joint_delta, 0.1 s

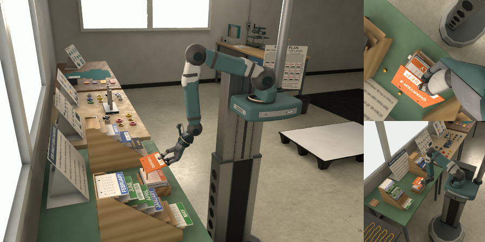R joints 102 65 122 -43 171, -52 -468 984, -11 -95 -30, -7 31 -95, 0, tips 15 40 124, 20 53 124, 4 53 125. Torso joints 918. Base. Camera 1238 -831 1750, -87 32 -38, 33 94 2

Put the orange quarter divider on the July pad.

R498500501499501500t501517493i500490496m500494497 B505500500
